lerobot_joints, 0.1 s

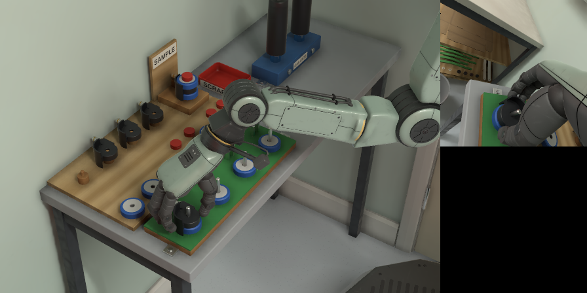R joints -26 8 100 7 -72 -17, 555 279 50, 5 -5 -100, 74 67 0, 52, tips 19 20 149, 31 92 150, 8 91 150, -13 51 68. Torso joints 632. Base. Camera 195 1219 1071, 23 -73 -64, -96 -29 0
{"j1.pos": -26.5, "j2.pos": 8.3, "j3.pos": 100.0, "j4.pos": 6.8, "j5.pos": -71.7, "j6.pos": -17.3, "grip.pos": 45, "thumb_x.pos": 19.4, "thumb_y.pos": 20.0, "thumb_z.pos": 148.7, "index_x.pos": 30.6, "index_y.pos": 91.7, "index_z.pos": 150.1, "middle_x.pos": 7.9, "middle_y.pos": 91.4, "middle_z.pos": 150.0, "ring_x.pos": -13.3, "ring_y.pos": 51.3, "ring_z.pos": 67.9, "t1.pos": 632.0, "forward.pos": 0.0, "left.pos": 0.0, "turn_left.pos": 0.0}

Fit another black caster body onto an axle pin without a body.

{"j1.pos": -26.5, "j2.pos": 8.3, "j3.pos": 100.0, "j4.pos": 6.8, "j5.pos": -71.7, "j6.pos": -17.3, "grip.pos": 52, "thumb_x.pos": 19.4, "thumb_y.pos": 17.0, "thumb_z.pos": 148.7, "index_x.pos": 30.6, "index_y.pos": 94.9, "index_z.pos": 150.0, "middle_x.pos": 7.9, "middle_y.pos": 95.4, "middle_z.pos": 150.1, "ring_x.pos": -13.2, "ring_y.pos": 48.3, "ring_z.pos": 75.9, "t1.pos": 632.0, "forward.pos": 0.0, "left.pos": 0.0, "turn_left.pos": 0.0}
